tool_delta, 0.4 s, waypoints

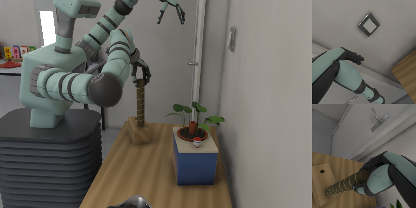R -60 306 1037, 0 100 0, 71 0 71, 26, tips 13 21 104, 17 59 105, 4 59 105. L 62 82 1182, 0 100 0, -100 0 3, 81, tips 13 10 103, 18 -89 104, 3 -90 105. Base. Camera 569, 0 36 93, 100 -1 0

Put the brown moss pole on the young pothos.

R495501425499500500485t501514496i500491498m500494498 L499500500500500500500 B500499500
